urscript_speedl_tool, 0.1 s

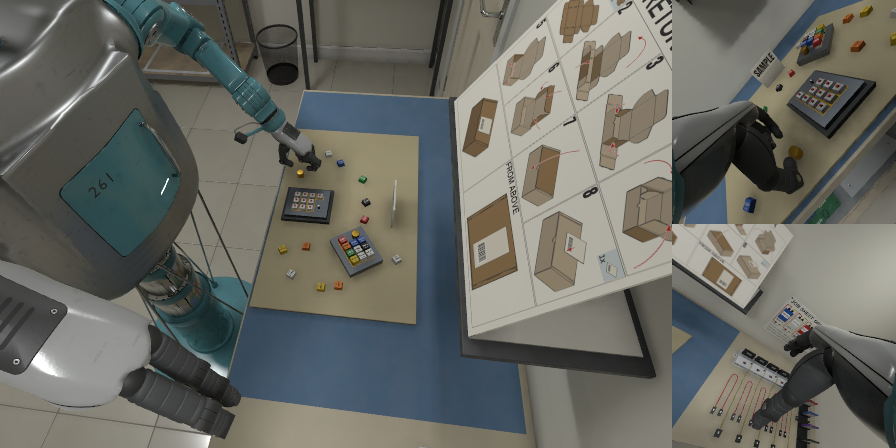R -142 289 69, 0 100 0, 95 0 -32, 96, tips 15 -12 123, 21 106 124, 4 106 125. L -119 784 710, 0 100 0, -95 0 31, 21, tips 16 -21 106, 17 -72 108, 6 -43 74. Base. Camera 818, -3 83 56, 100 3 0

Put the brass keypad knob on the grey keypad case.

speedl(in_tool([0.000, 0.000, 0.000, 0.00, 0.00, 0.00]), a=5) # right
rq_move(0) # right
set_thumb([0.000, 0.000, 0.000]) # right
set_index([0.000, 0.000, 0.000]) # right
set_middle([0.000, 0.000, 0.000]) # right
speedl(in_tool([-0.002, -0.002, 0.068, 0.00, 0.00, 0.00]), a=5) # left
rq_move(206) # left
set_thumb([0.001, -0.032, 0.000]) # left
set_index([0.003, 0.025, 0.000]) # left
set_middle([0.000, 0.000, 0.000]) # left
set_base([0.000, 0.000, 0.00])
